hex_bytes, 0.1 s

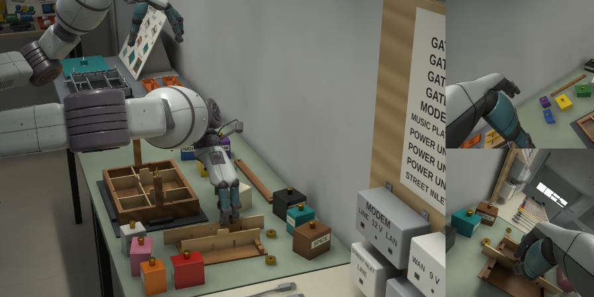R -9 795 1418, 2 99 -10, 27 -10 -96, 10, tips 21 43 153, 33 73 154, 9 73 155. L -209 476 1914, 0 100 0, -95 0 -32, 119, tips 22 14 152, 34 -129 154, 9 -130 154. Base. Camera 1708, -1 40 92, 100 2 0

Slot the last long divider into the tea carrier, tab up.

800800800800800800FA97FF8278008007E08008007E0800800800800800800800000800800800800800800800800800800800800
